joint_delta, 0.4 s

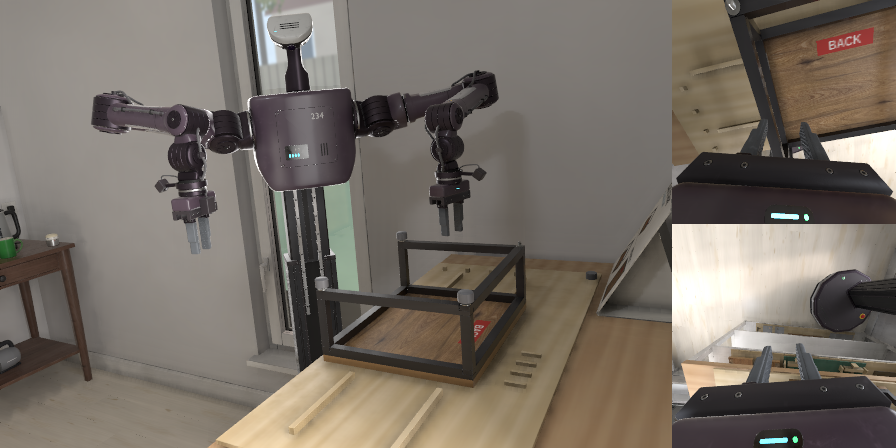R joints 129 66 -128 118 -81 12 80, 411 -313 274, 0 0 -100, -85 52 0, 34. L joints 123 72 -130 124 -78 3 -11, 375 315 221, 0 1 -100, 51 -86 -1, 46. Torso joints 856. Base. Camera 1718 -231 564, -96 18 -21, 20 98 -9

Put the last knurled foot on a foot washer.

R500500500501500500500500 L508507504497488506496500 B500500500
